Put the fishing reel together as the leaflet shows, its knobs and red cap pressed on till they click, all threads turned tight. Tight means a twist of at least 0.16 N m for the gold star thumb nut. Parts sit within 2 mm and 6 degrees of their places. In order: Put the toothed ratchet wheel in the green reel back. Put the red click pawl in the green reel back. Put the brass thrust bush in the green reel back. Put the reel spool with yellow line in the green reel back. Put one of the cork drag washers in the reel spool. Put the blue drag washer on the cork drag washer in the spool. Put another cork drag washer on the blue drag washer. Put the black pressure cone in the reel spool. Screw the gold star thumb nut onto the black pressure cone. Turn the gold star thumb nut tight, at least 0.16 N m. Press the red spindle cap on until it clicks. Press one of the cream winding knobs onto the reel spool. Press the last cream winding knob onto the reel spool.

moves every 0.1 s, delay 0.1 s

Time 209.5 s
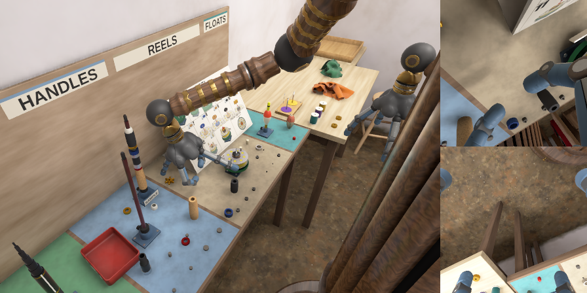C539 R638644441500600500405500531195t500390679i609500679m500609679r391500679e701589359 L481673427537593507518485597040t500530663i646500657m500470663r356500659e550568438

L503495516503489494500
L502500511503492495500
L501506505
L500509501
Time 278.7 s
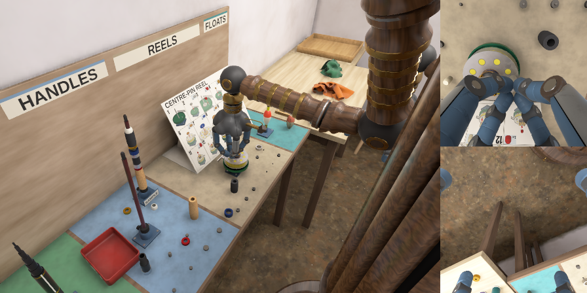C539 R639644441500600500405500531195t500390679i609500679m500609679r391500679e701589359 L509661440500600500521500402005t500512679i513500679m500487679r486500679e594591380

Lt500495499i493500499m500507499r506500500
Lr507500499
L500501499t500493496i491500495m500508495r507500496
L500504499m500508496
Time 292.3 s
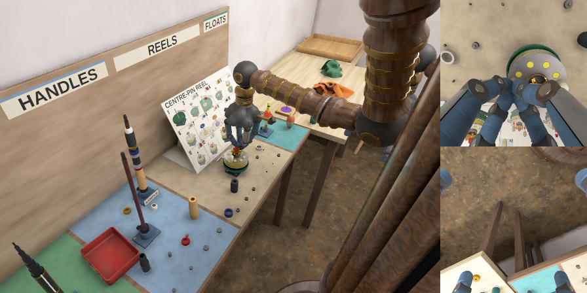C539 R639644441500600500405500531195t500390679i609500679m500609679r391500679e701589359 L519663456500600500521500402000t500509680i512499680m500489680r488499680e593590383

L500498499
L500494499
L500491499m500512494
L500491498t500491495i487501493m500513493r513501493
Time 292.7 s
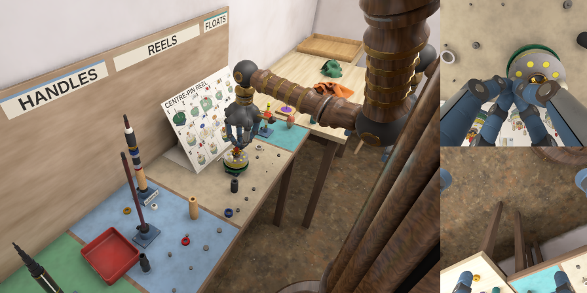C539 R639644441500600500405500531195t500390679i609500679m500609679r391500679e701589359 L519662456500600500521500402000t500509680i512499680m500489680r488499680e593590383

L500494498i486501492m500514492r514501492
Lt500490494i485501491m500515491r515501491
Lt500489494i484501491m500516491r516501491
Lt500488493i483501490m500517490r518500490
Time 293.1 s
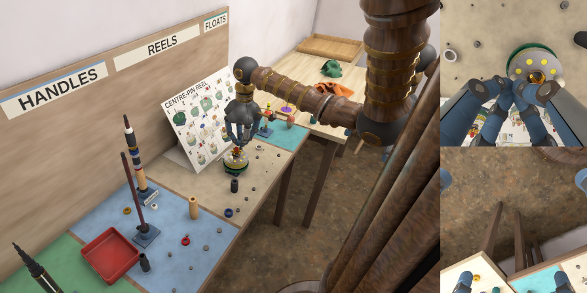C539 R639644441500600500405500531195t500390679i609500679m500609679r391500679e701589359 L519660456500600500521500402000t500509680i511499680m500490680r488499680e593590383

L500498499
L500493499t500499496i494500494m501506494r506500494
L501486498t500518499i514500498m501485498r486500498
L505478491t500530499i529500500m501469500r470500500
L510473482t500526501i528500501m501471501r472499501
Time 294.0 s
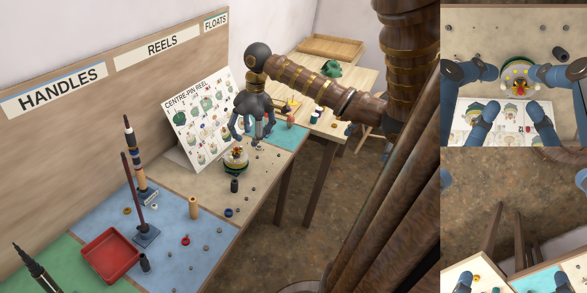C539 R639644441500600500405500531195t500390679i609500679m500609679r391500679e701589359 L527644443500600501521501402060t500540679i540500679m501460679r460499679e604586377

L517484466
L511490475
L505496487
L501499495
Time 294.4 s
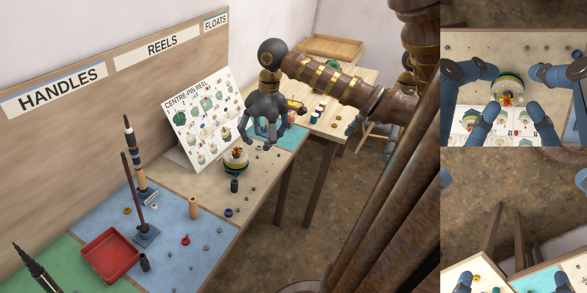C539 R639644441500600500405500531195t500390679i609500679m500609679r391500679e701589359 L534637430500600501521501402060t500540678i540500679m500460679r460499679e616580368

hold
hold
hold
hold
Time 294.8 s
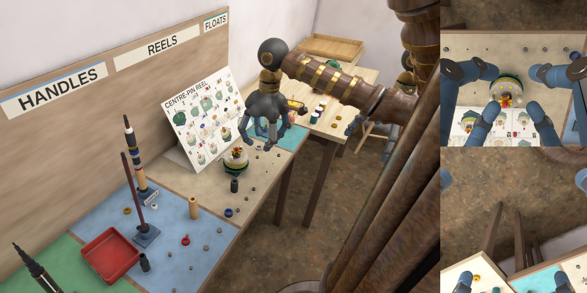C539 R639644441500600500405500531195t500390679i609500679m500609679r391500679e701589359 L534637429500600500521500402060t500540678i540500679m500460679r460499679e617580368

hold
hold
hold
hold
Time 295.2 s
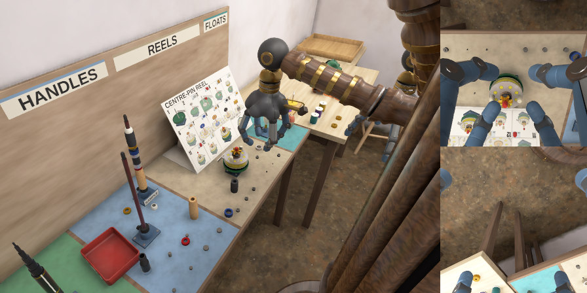C539 R639644441500600500405500531195t500390679i609500679m500609679r391500679e701589359 L534637429500600500521500402060t500540678i540500679m500460679r460499679e617580368

hold
hold
hold
hold
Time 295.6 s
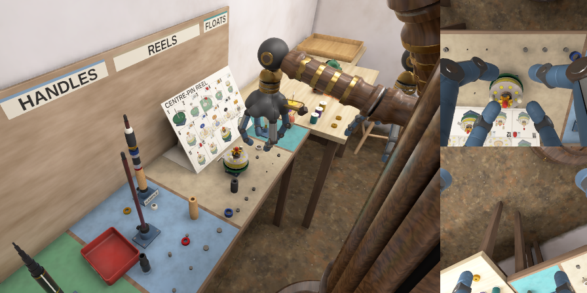C539 R639644441500600500405500531195t500390679i609500679m500609679r391500679e701589359 L534637429500600500521500402060t500540678i540500679m500460679r460499679e617580368

done
